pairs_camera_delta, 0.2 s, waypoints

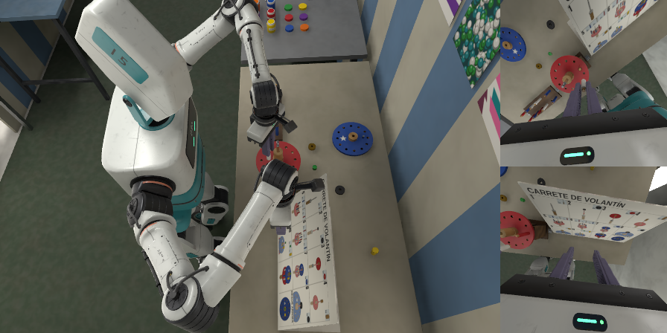R 84 148 957, 9 49 87, -4 87 -49, 48. L 56 -53 1101, 8 48 87, -54 76 -37, 13. Base. Camera 1226, -8 -49 -87

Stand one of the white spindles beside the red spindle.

R: position x=+0 y=+0 z=+0 | L: position x=+4 y=+26 z=+42 rotation rx=-0.2 ry=+0.6 rz=+0.3 grip=-5 | base forward=+0 left=+0 turn_left=+0.0
